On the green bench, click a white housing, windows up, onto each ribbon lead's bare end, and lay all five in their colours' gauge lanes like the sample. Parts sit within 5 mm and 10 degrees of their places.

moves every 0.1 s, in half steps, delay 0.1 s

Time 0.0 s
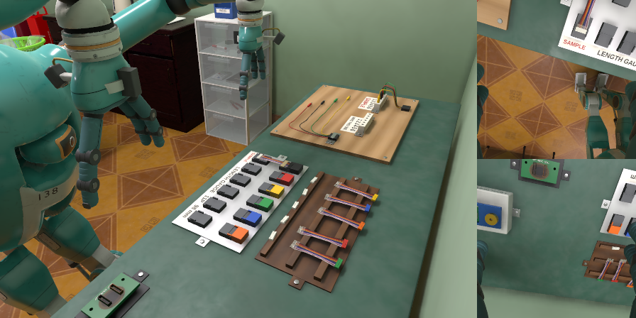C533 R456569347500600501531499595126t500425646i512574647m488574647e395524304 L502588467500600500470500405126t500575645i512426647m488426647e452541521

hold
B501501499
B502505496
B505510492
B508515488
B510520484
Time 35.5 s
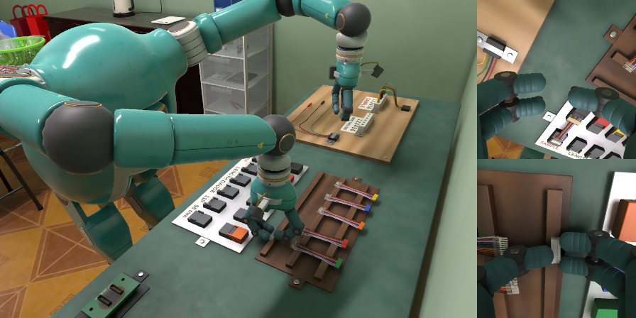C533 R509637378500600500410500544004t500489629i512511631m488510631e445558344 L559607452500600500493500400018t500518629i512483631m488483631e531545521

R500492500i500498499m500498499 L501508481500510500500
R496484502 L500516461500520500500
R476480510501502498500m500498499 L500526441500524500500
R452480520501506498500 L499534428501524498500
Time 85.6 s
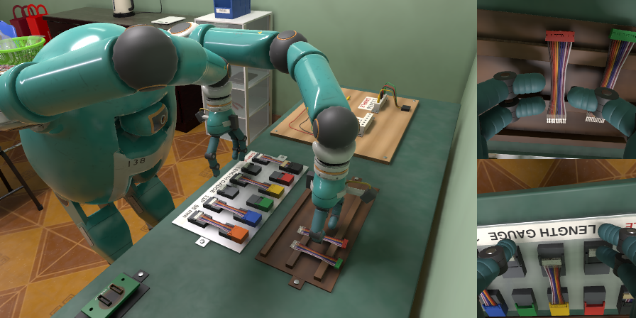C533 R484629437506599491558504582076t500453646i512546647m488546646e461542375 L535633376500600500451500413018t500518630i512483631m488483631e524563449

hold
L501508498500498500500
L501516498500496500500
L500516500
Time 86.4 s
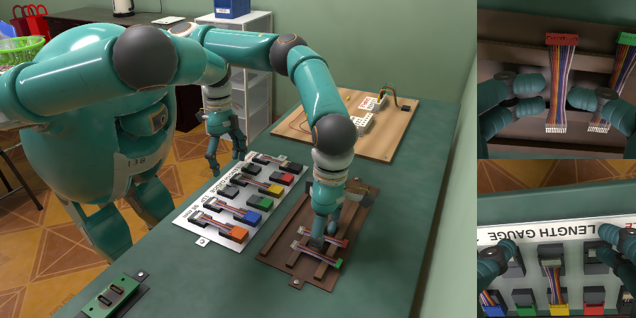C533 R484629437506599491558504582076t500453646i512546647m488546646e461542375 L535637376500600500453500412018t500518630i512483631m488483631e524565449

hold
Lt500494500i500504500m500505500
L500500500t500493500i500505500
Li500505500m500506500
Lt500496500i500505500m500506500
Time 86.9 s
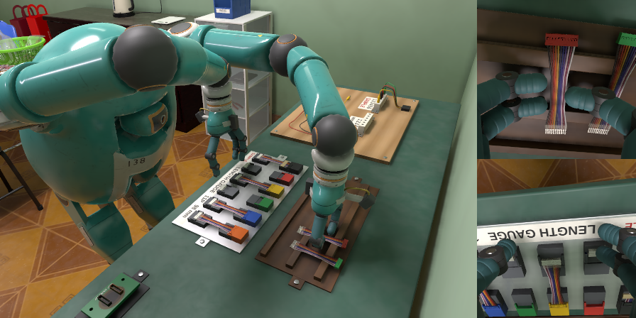C533 R484629437506599491558504582076t500453646i512546647m488546646e461542375 L535637376500600500453500412011t500514630i512485631m488486631e524565449

Lt500501499i500501499m500501499
Lt500499498i500502498m500502498
L500500500t500498497i500502498
L500494500t500497498i500503499m500502499
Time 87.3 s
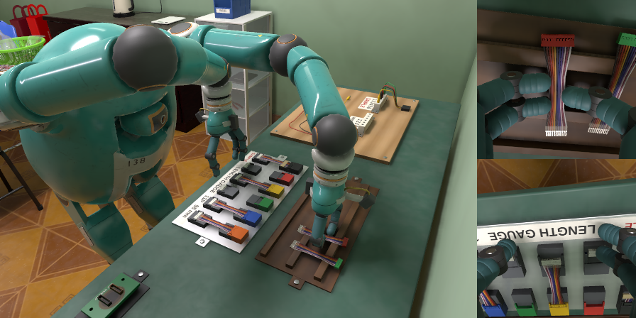C533 R484629437506599491558504582076t500453646i512546647m488546646e461542375 L535637376500600500453500412008t500513630i512487631m488488631e524565449

L498484503
L493480520
L486480541
L475484563500502500500e534468563
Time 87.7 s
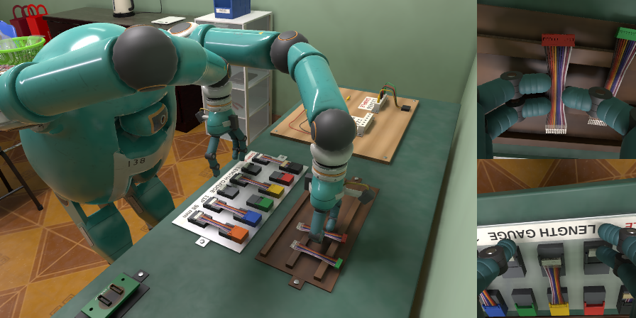C533 R484629437506599491558504582076t500453646i512546647m488546646e461542375 L534634378500600500453500412008t500513629i512488631m488488631e525563451

L468490580e536468574
L466496586502502501500e533476579
L465500588502504501500e526480574
L465500585e520478573
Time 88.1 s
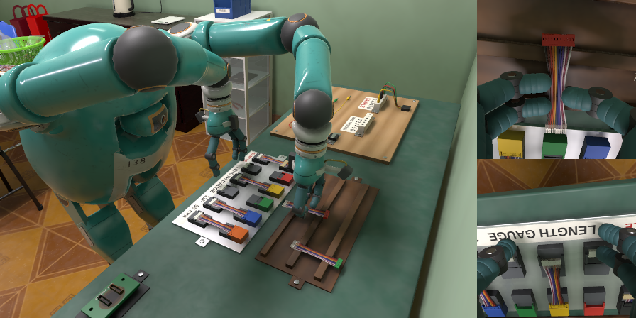C533 R484629437506599491558504582076t500453646i512546647m488546646e461543375 L528632394501600500452500412008t500513629i512488631m488488631e533557467

L465500588502504501500
L465502588500504503500
L466502586502504501500
L466506586502504501500
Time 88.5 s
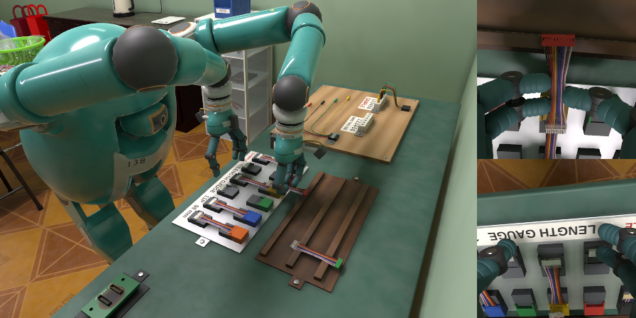C533 R484629437506599491558503582076t500453646i512546647m488546646e461543375 L520632413500600499449500414008t500513629i512488631m488488631e537553483

L468506580
L473508567502502501500
L482508546
L490506525
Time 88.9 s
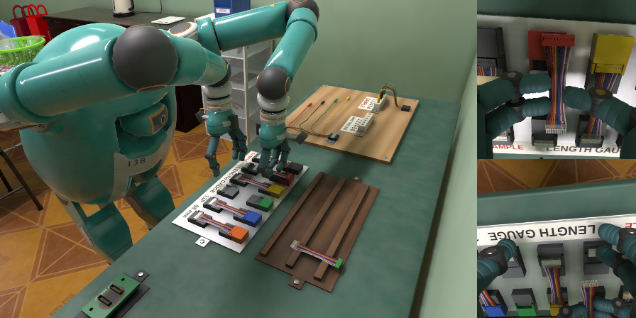C533 R484629437506599491558504582076t500453646i512546647m488546646e461543375 L513633431500600500447500415008t500513629i512488631m488488631e537552497

hold
hold
hold
L500500500
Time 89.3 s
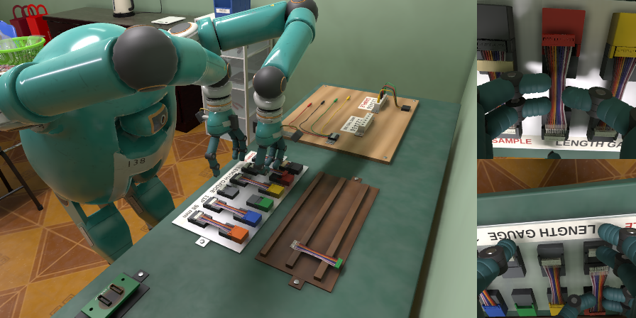C533 R484629437506599491558504582076t500453646i512546647m488546646e461543375 L512634434500600500447500415008t500513629i512488631m488488631e537552500

hold
R500502497 L493502503500504500500
R500506497 L487506505503508500500
R500510497 L489506505
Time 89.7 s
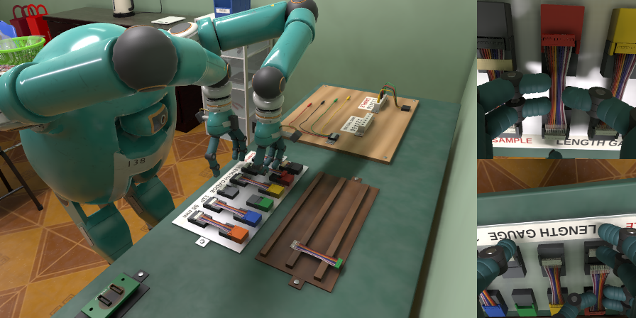C533 R484629437506599491558504582076t500453646i512546647m488546646e461543375 L511634434500600501446500416008t500513629i512488631m488488631e537552500

R500512497 L496506502e499496494
R500512497 L500506500
R501508498 L500504500
R500504500 L500504500
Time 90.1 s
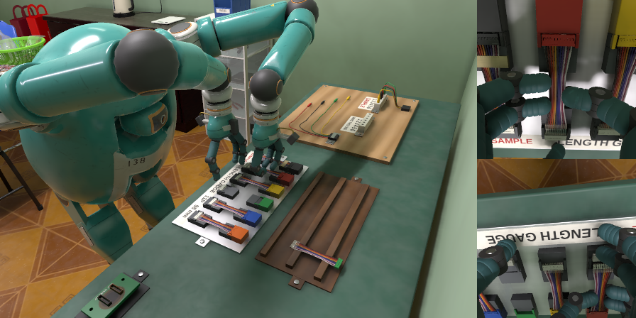C533 R484631436506599491558504582076t500453646i512546647m488546646e461544375 L510636435500600502444501417008t500513629i512488631m488488631e537552498

hold
L500500500
hold
R501500498
R502500497
R505502496
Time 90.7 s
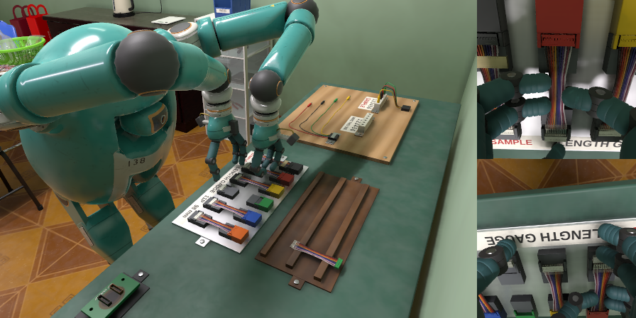C533 R484632436506599491558504582076t500453646i512546647m488546646e462544375 L510636435500600502444501417008t500513629i512488631m488488631e537553498

R508502496
R508502496
R509504494
R510504492m500501501
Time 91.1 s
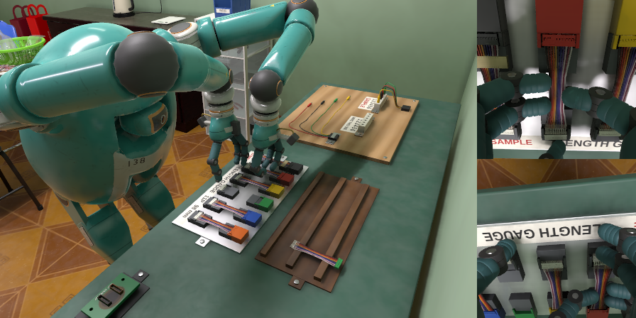C533 R486632436506599491558503582076t500453646i512546647m488545646e461545374 L510636435500600502444501417008t500513629i512488631m488488631e537552498

R513504492 L499504502499502502500
R516504491m500502501
R519504491 L500504500500500500500
R521504488m500504501
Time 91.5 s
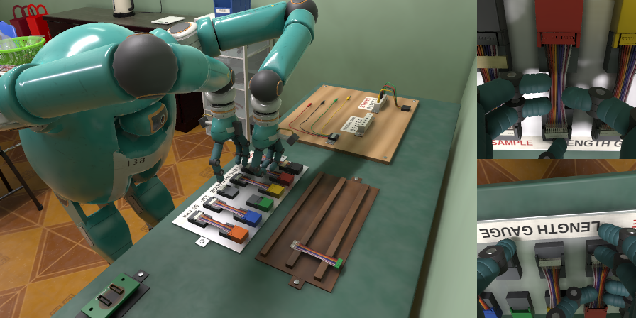C533 R487632435506600492556503583075t500453646i512546647m488544646e461545374 L510636435500600501444501417008t500513629i512488631m488488631e537553499

R525502486
R527502482m500506501
R527502482m500507501
R530502482m500508501
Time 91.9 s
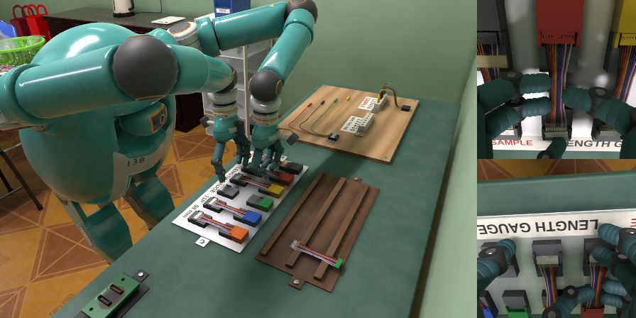C533 R488632435505600493554503584074t500453646i512546647m488542646e461546373 L510636435500600501444501417008t500513629i512488631m488488631e537553499

R530502482m500509501e499492504
R528502481m500510501e499492504
Rm500511501
Rm500511501 L501504498i500503498
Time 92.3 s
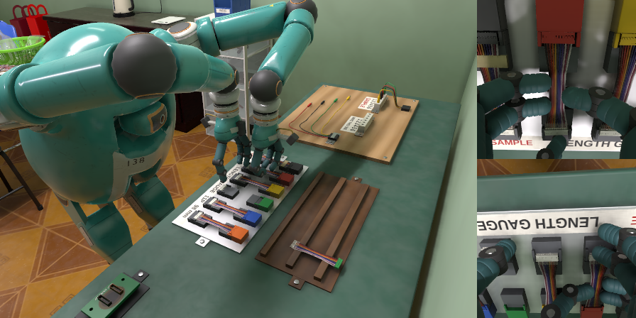C533 R488632435505600493553503584074t500453646i512546647m488542647e461545374 L510636435500600501444501417008t500513629i512488631m488488631e537553499

Rm500512500
Rm500512500
R525502486m500513500
R513502492 L501502498
R503502500m500514500 L501500498
